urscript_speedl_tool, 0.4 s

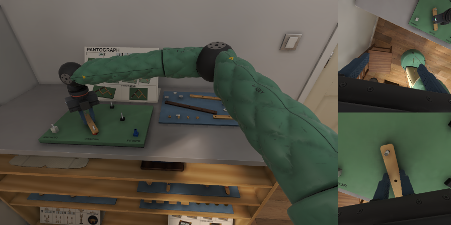R -348 422 553, 0 100 0, 79 0 61, 23. L -587 -20 335, 0 100 0, 99 0 11, 110. Base. Head -6 34. Camera 465, 0 57 82, 100 -1 0

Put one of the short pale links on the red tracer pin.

speedl(in_tool([0.000, 0.000, -0.001, 0.00, 0.00, 0.00]), a=5) # right
rq_move(169) # right
speedl(in_tool([0.000, 0.000, 0.000, 0.00, 0.00, 0.00]), a=5) # left
rq_move(0) # left
set_base([0.000, 0.000, 0.000])
set_head([0.00, 0.00])
